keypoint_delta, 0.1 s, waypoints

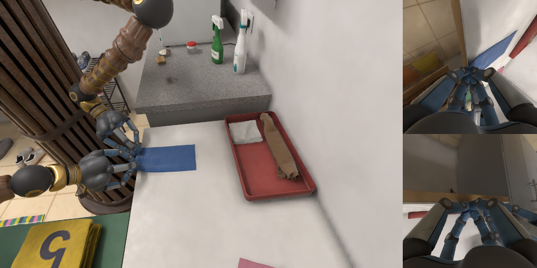R -288 582 385, 60 60 53, -7 -62 78, 4, tips 0 -12 176, 11 -3 175, -1 12 176, -13 4 176. L -295 577 458, 60 67 -43, 72 -21 67, 1, tips 0 11 181, 11 -3 183, 0 -10 183, -9 1 180. Base. Camera 1419, -4 74 68, 100 5 0

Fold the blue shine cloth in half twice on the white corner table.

R508486503492506498501509487t500514491i480503486m501477484r523496484 L501489492505503517513503522t500476485i463502474m501539474r532499477 B500500500
